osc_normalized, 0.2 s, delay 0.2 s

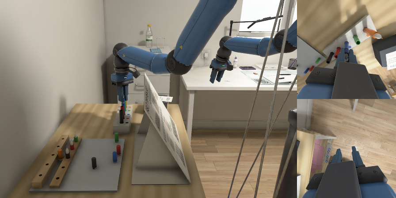R 657 81 952, 30 9 -95, 43 -90 5, 34. L 423 578 926, -1 0 -100, 67 -75 0, 15. Base. Camera -696 461 1345, 94 0 -35, 0 -100 1

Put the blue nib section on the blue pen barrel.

[0.000, 0.000, 0.000, 0.000, 0.000, 0.000, 0.27, 0.000, 0.000, 0.000, 0.001, -0.001, -0.153, 1.00, 0.000, 0.000, 0.000]
